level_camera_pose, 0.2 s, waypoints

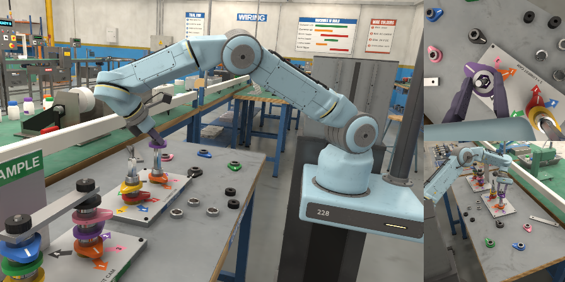R -133 253 872, 56 76 35, 53 0 -85, 34. Camera 404, 2 27 96, 100 -6 0
R467563468556576535553500415034

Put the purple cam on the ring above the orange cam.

R467567468556576535553500415024
